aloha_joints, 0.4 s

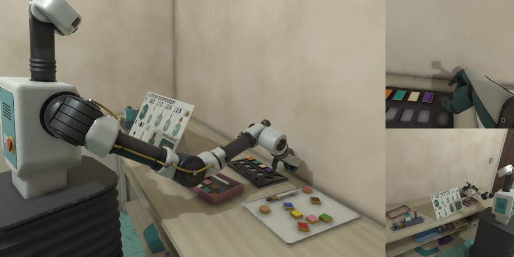R joints 57 18 56 21 -60 31, 739 -372 57, 29 42 -86, 84 -54 2, 25, tips 15 19 125, 15 75 125, 7 43 73, -10 42 63, -22 40 56. Torso joints 256. Base. Camera -221 -853 534, 67 68 -30, 72 -70 1
[0.992, 0.317, 0.976, 0.375, -1.054, 0.543, 0.26, 0.015, 0.019, 0.125, 0.015, 0.075, 0.125, 0.007, 0.043, 0.073, -0.010, 0.042, 0.063, -0.022, 0.040, 0.056, 0.256, 0.000, 0.000, 0.000]

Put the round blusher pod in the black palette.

[0.951, 0.374, 0.990, 0.202, -1.017, 0.865, 0.26, 0.014, 0.019, 0.124, 0.015, 0.075, 0.125, 0.007, 0.044, 0.073, -0.010, 0.042, 0.064, -0.022, 0.040, 0.059, 0.256, 0.000, 0.000, 0.000]
